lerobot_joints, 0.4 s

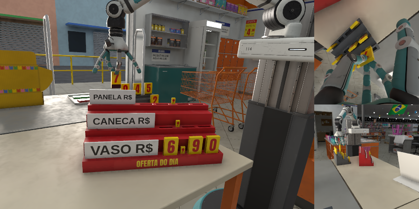R joints 33 58 64 0 58 58, 637 -372 248, 0 0 -100, -2 -100 0, 7, tips 0 -11 146, 100 -32 139, 6 10 146, -6 10 146, -100 -32 139. Torso joints 857. Base. Camera 924 474 338, -50 -82 -26, -86 51 6
{"j1.pos": 32.9, "j2.pos": 57.7, "j3.pos": 63.8, "j4.pos": 0.2, "j5.pos": 58.4, "j6.pos": 58.2, "grip.pos": 5, "thumb_x.pos": 0.0, "thumb_y.pos": -11.4, "thumb_z.pos": 145.7, "index_x.pos": 99.7, "index_y.pos": -32.3, "index_z.pos": 139.5, "middle_x.pos": 6.0, "middle_y.pos": 10.2, "middle_z.pos": 146.1, "ring_x.pos": -6.4, "ring_y.pos": 10.1, "ring_z.pos": 145.7, "little_x.pos": -100.3, "little_y.pos": -32.5, "little_z.pos": 138.9, "t1.pos": 857.4, "forward.pos": 0.0, "left.pos": 0.0, "turn_left.pos": 0.0}

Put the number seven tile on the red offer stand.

{"j1.pos": 25.5, "j2.pos": 45.2, "j3.pos": 83.1, "j4.pos": 0.0, "j5.pos": 52.0, "j6.pos": 71.0, "grip.pos": 7, "thumb_x.pos": 0.0, "thumb_y.pos": 14.7, "thumb_z.pos": 125.5, "index_x.pos": 89.8, "index_y.pos": -29.1, "index_z.pos": 144.8, "middle_x.pos": -6.9, "middle_y.pos": -10.4, "middle_z.pos": 128.9, "ring_x.pos": 5.6, "ring_y.pos": -11.9, "ring_z.pos": 128.7, "little_x.pos": -89.3, "little_y.pos": -29.3, "little_z.pos": 144.2, "t1.pos": 857.3, "forward.pos": -0.1, "left.pos": -0.1, "turn_left.pos": 0.0}
